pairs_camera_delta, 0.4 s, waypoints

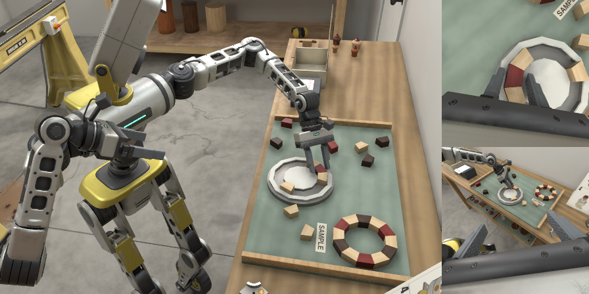R -162 -5 920, 81 15 56, 49 35 -80, 110. L 309 63 1275, 21 97 9, -96 23 -18, 40. Base. Camera 925, -7 -78 -63

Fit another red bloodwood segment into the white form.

R: position x=+0 y=+0 z=+0 | L: position x=+3 y=-38 z=-2 rotation rx=+1.0 ry=+0.4 rz=+0.2 | base forward=+0 left=+0 turn_left=+0.0
